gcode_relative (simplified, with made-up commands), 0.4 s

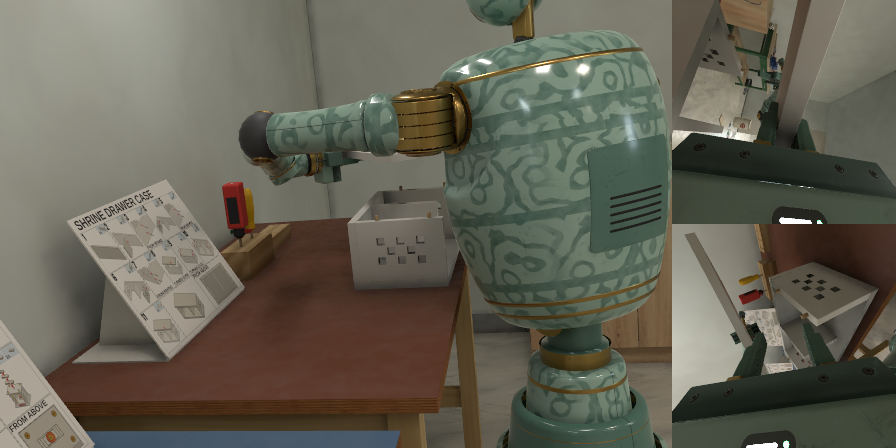R 555 -215 1020, 31 85 -42, -20 -37 -91, 50. L 578 63 1069, 0 -100 -1, 0 -1 100, 17. Base. Camera -1016 1014 1297, 86 -47 -21, -49 -86 -11

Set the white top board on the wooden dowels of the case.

T1 G91 G1 X55.4 Y33.5 Z-6.4 A17.7 B-9.4 C-1.0 S49.6
T2 G91 G1 X0.0 Y0.0 Z0.0 A0.0 B0.0 C0.0 S0.0
